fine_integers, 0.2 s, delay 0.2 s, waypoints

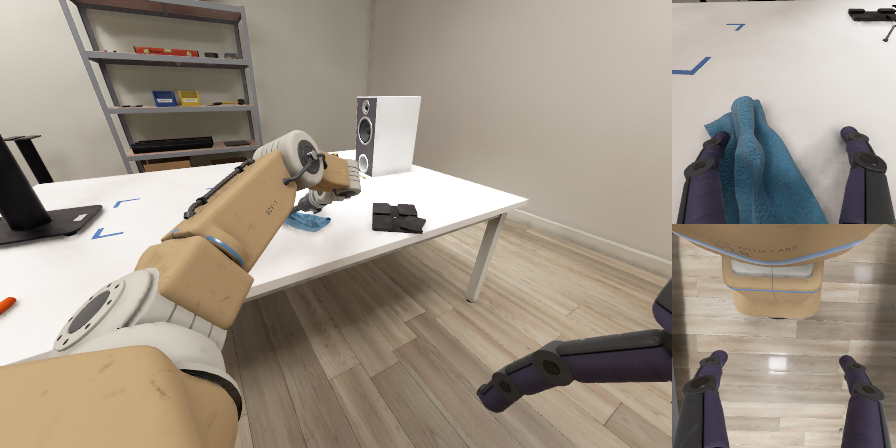R 316 44 187, -16 0 -99, 0 100 0, 126, tips 0 -74 146, 0 74 147. L 424 825 12, -12 81 -57, 99 15 0, 126, tips 0 75 146, 0 -73 147. Camera 178 83 362, 41 79 -46, 89 -46 0
31635,4359,18652,16,-29761,-7,12610,0,-7438,14612,0,7362,14675,42444,82500,1197,-15021,-17422,-7829,12610,0,7451,14592,0,-7278,14704

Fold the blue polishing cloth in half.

31593,4360,18661,10,-29857,38,12610,0,-7436,14613,0,7360,14675,42515,82557,1839,-15079,-17421,-7870,12610,0,7463,14586,0,-7063,14759
